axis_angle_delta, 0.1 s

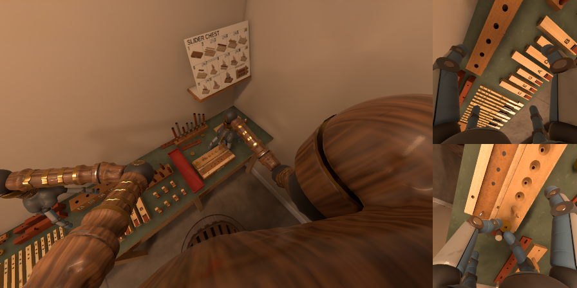R 596 -334 845, 1 6 -100, 99 -14 0, 14, tips 0 -21 179, 115 0 177, -4 13 174, -116 0 177. L 536 540 981, 0 0 -100, 0 -100 0, 195, tips 0 110 179, 110 0 179, 0 -110 179, -110 0 179. Base. Head -25 56. Camera 99 -32 1716, 50 -24 -83, -42 -91 0

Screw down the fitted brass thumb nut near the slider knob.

right position: 0.3 0.5 -0.1; rotation: 0.60 -0.67 -0.44 0.6; gripper: 0.0; thumb: 0.0 1.6 -0.9; index: 0.0 0.0 -0.1; middle: 0.2 -1.6 -1.1; ring: 0.1 0.0 0.0
left position: 0.0 0.0 0.0
base: 0.0 0.0 0.0
head: 0.1 0.0
